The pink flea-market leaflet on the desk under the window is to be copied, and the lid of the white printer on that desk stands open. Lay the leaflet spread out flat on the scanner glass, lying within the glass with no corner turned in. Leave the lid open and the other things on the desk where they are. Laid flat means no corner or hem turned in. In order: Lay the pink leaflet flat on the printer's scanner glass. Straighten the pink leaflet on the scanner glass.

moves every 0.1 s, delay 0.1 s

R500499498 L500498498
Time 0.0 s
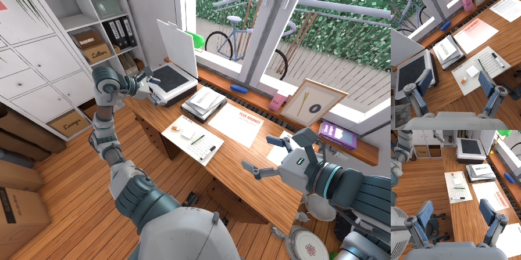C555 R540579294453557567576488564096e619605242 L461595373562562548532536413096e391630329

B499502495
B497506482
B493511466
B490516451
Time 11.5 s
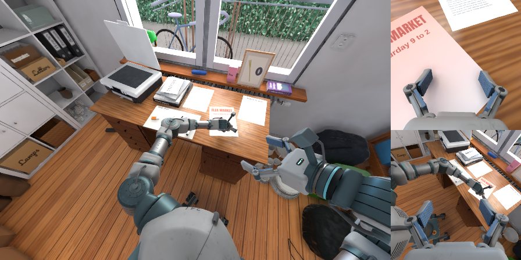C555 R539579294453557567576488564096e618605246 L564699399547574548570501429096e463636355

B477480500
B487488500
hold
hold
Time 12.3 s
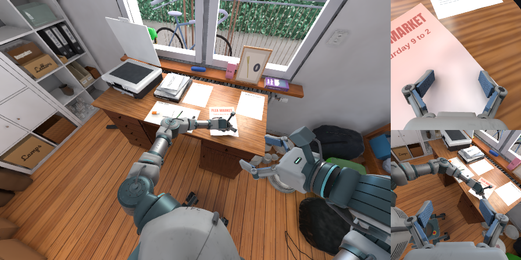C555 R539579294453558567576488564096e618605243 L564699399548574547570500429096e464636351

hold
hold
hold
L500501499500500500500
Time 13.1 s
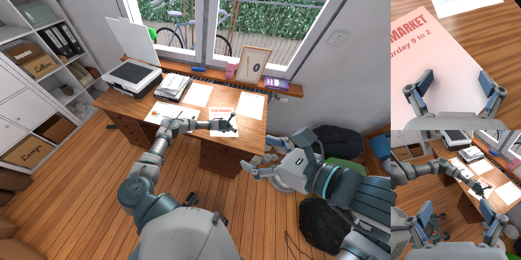C555 R539579294453557567576488564096e618605243 L563699397546574549573500431096e464636351

L502505483496485502500
L504505483496483501500
L505505482496482501500
L505506483496481501500
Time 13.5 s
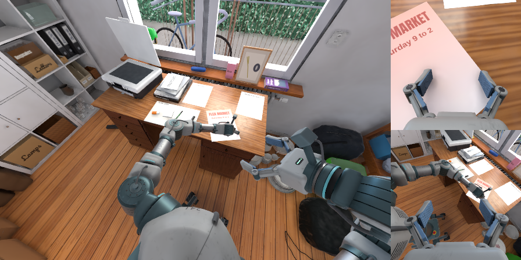C555 R539580294453557567576488564096e618605243 L564699392532577555586501449096e469637350

L505506485496481500500
L504506488496485499500
L502506493498492499500
L500506496
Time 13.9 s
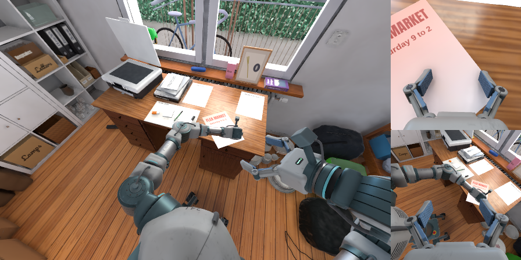C555 R539580294453557567576488564096e618605243 L566699387518579559595501470096e478638347

hold
L499499500500500500500
hold
hold
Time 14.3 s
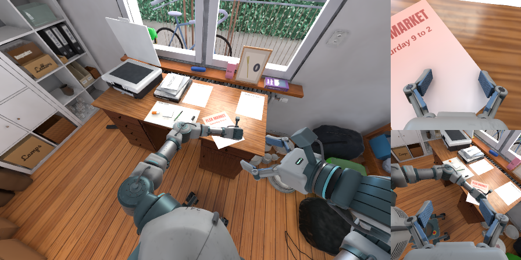C555 R539580294453557567576488564096e618605243 L566699387517579559595502470096e479638346

hold
L499499499
L500500499
L500503499500499499500
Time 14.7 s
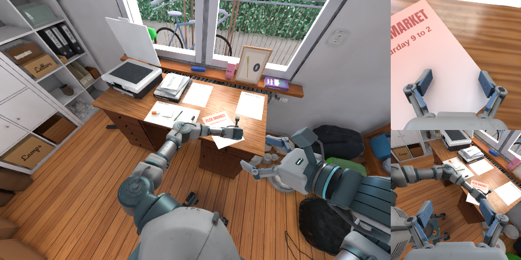C555 R539579294453557567576488564096e618605242 L566699387517579559596501470096e479638346

L499506499499498499500
L499506499499499499500
hold
hold
hold
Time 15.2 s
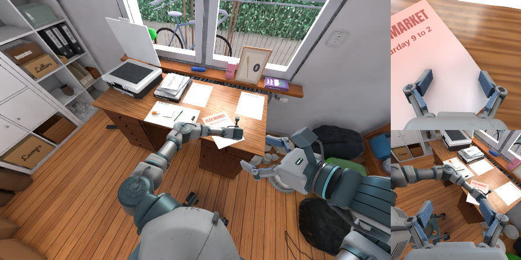C555 R539580294453557567576488564096e618605243 L567699387517578560596501472096e479638347

L499505499
L499504498499499500500
L500504497499496500500
L501504495499493500500
L501504493498489500500
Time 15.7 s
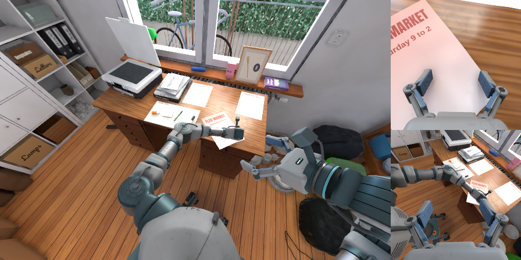C555 R539580294453557567576488564096e618605243 L567699387514579560597501475096e480638346

L502504491497486500500
L501504491497483500500
L500504491497482500500
L499505492497482499500
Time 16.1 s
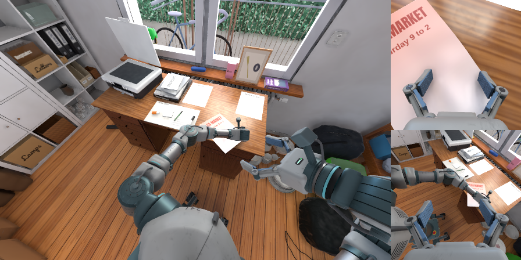C555 R539580294453557567576488564096e618605243 L568699384501580560600502497096e488639342

L497505493497481499500
L495505495497481499500
L492505497498481499500
L488504499497481499500
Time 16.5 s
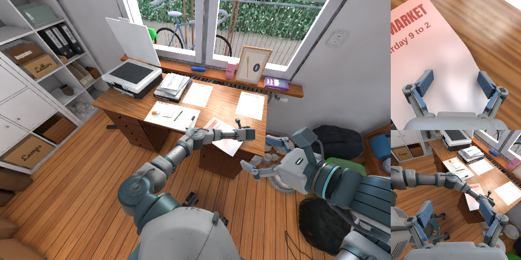C555 R539580294453557567576488564096e618605243 L566699382486582555597501524096e496639338

L484504502497481499500
L481504505498483499500
L478503507498485499500
L477503508498488499500
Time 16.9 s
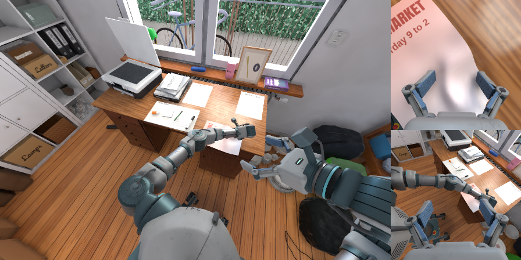C555 R539579294453557567576488564096e617605243 L561699383474585547588500547095e498639336

L480503508498492500500
L487503505
L492503502500498501500
hold
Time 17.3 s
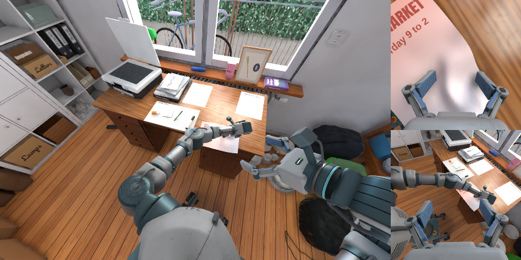C555 R539579294453557567576488564096e618605243 L555700385471586543583501555094e495640338

hold
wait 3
L495490497500499499496
L494479493502498496490
L491476487505497491500
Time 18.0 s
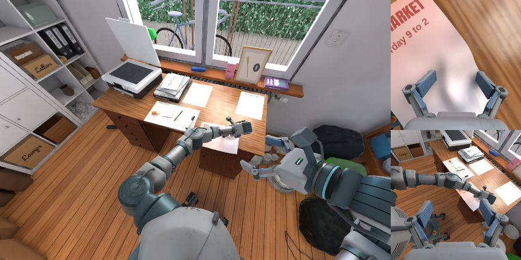C555 R539580294453557567576488564096e617605243 L554698385471586543583500556090e493640339

L485480479508496487492e461503518
L482484476509496485500
L481485476509495484491
L482487477509495484500
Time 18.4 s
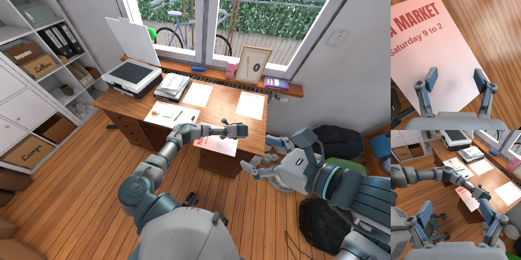C555 R539579293453557567576488564096e618605242 L550690376485585551579479558078e477641346

L483489477509495484492
L483491477508495484500
L483494478509496484500
L483498477509496484500
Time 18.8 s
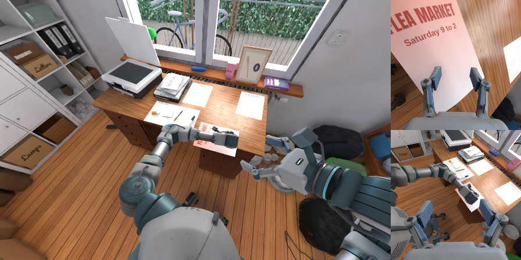C555 R539579293453557567576488564096e618605242 L542686366502579561566452559063e462645348

L482501476509495484497
L482505476509495485500
L483508476509496485500
L484511478510496484500
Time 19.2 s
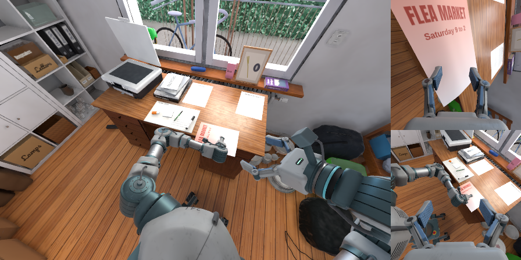C555 R539579294453557567576488564096e618605242 L535686356516567572547431554060e452652346

L485513480510495484500
L487517484509495485500e488516489
L491520490508496486497
L496521499506498490500
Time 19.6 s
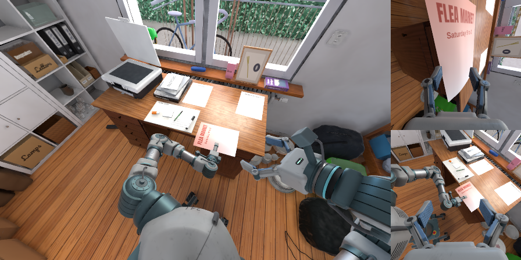C555 R539580294453557567576488564096e618605243 L529693348526551582525415546060e444660342

L500519506504499493500
L502510506
hold
L500499499500500500500
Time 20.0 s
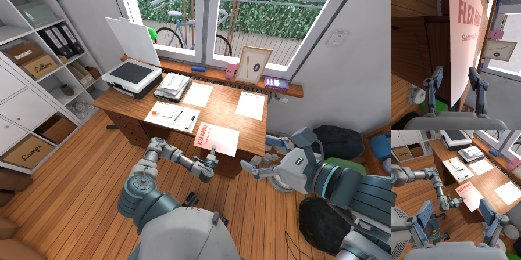C555 R539580294453557567576488564096e618605242 L528701349530543586514410540057e442664338

hold
L500498501
L502498509500499500500
L504498517
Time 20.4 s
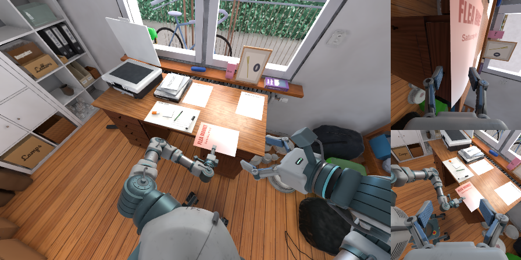C555 R539580294453557567576488564096e618605243 L528701350530543586513410540057e442664339

L505498520500499500500
L505497518501499500467
L503496511
L500493503500500500460
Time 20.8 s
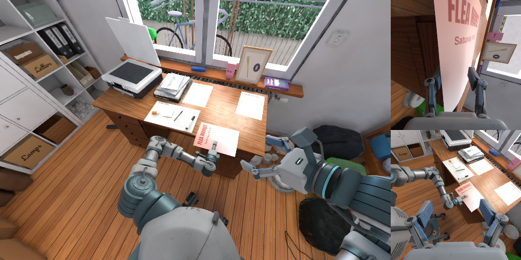C555 R539580294453557567576488564096e618605242 L531701358528542586513409540048e442662340

L499492499500500500460
L500492499
L500495499
hold
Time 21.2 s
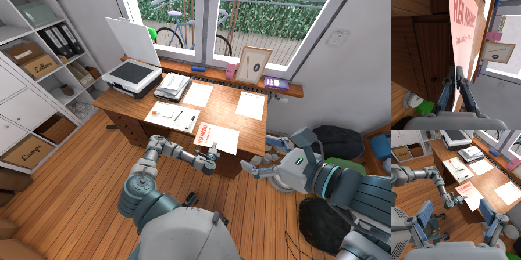C555 R539580294453557567576488564096e618605243 L531698359528542586513409540002e442661340

hold
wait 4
L500487501497500501500e501491506
L501473503494500502500e500484511
L502460506491500503500e501479513
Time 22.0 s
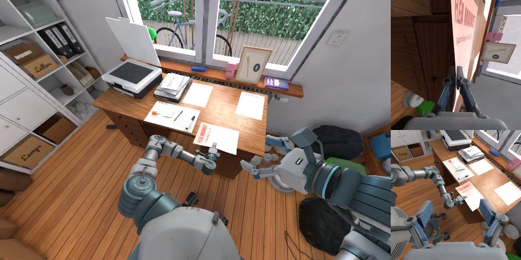C555 R539580294453557567576488564096e618605242 L531696359528544586513410542002e442660341

L502452507489500503500e502475514
L502446508488500504500
L503446509487501504500
L504447511485500505500
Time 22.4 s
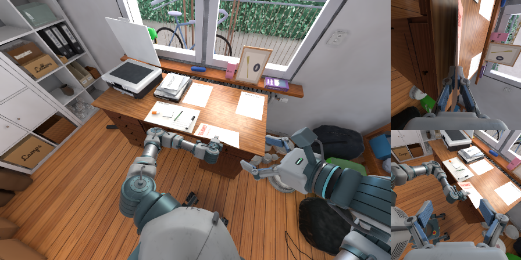C555 R539580294453557567576488564096e618605242 L532677362525558578518418555002e443649347

L505448513483500506500
L506448516483500505500
L506449519485502504500
L508450521490508503500
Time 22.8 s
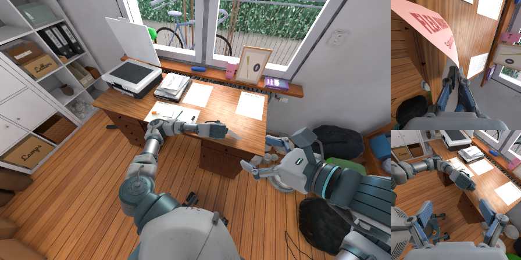C555 R539580294453557567576488564096e618605242 L534654369519577561524436573002e449636352

L509452524495514502500
L509453527497515502500
L510454528498515501500
L510455527498514501500
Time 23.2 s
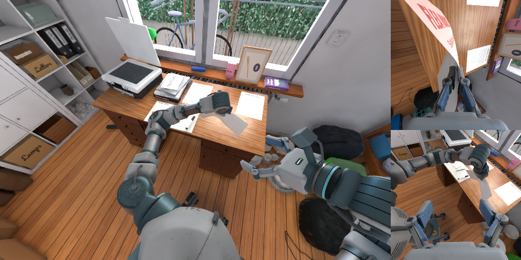C555 R539580294453557567576488564096e618605242 L538634380524584548539446575002e453624355

L509458525499513501500
L507467519499510500500
L504478513500507500500
L502489506
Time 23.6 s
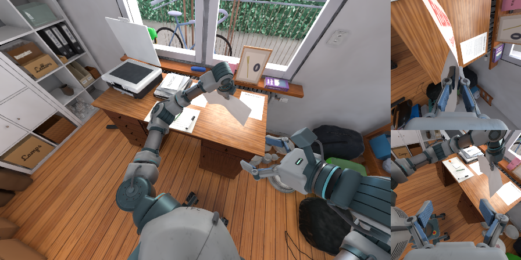C555 R539580294453557567576488564096e618605242 L542617391531587539554450568002e459613355

hold
L500498499
hold
hold
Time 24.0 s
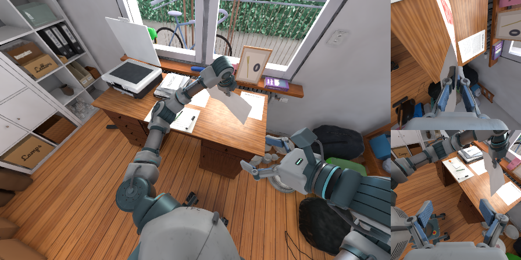C555 R539580294453557567576488564096e618605242 L543614393533586538556450566002e460611354

hold
hold
hold
hold
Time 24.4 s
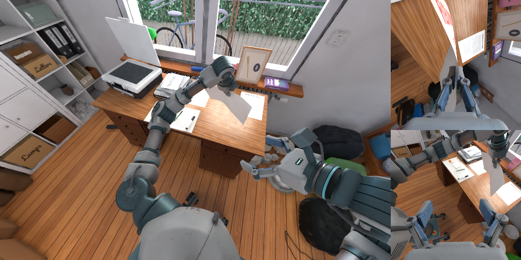C555 R539580294453557567576488564096e618605242 L543614393532586538556450566002e460611354

hold
hold
hold
hold
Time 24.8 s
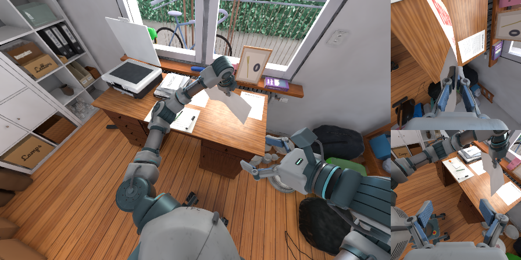C555 R539580294453557567576488564096e618605242 L543614393532586538556450566002e460611354

hold
B501503501
B502509502
B503516503
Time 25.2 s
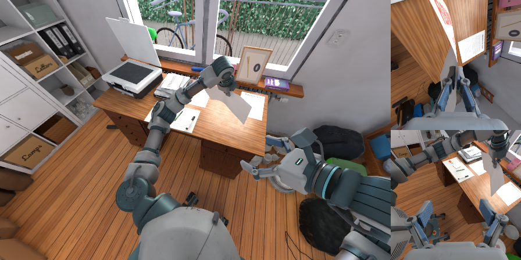C555 R539580294453557567576488564096e618605243 L542614393532586539556450566002e460611355

L496500502 B504522505
B506528506
B507534508
B508539509
